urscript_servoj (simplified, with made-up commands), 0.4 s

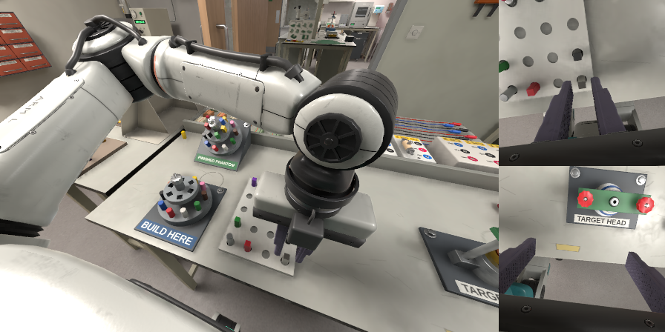R joints 132 67 -94 111 -60 116 -129, 337 -324 203, 0 0 -100, 0 -100 0, 128. L joints 108 15 -87 119 108 -88 107, 283 5 61, 0 0 -100, 5 -100 0, 27. Torso joints 306. Base. Head 21 43. Camera 147 30 381, 68 27 -68, 36 -93 0
right: servoj([2.2997, 1.1693, -1.6341, 1.9404, -1.0525, 2.0180, -2.2594])
right: rq_move(0)
left: servoj([1.8769, 0.2584, -1.5221, 2.0810, 1.8925, -1.5318, 1.8706])
left: rq_move(202)
set_torso([0.306])
set_base([0.000, 0.000, 0.0000])
set_head([0.3723, 0.7508])

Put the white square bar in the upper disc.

left: servoj([1.8631, 0.2559, -1.5385, 2.0838, 1.8717, -1.5219, 1.8719])
set_base([0.000, 0.000, 0.0001])
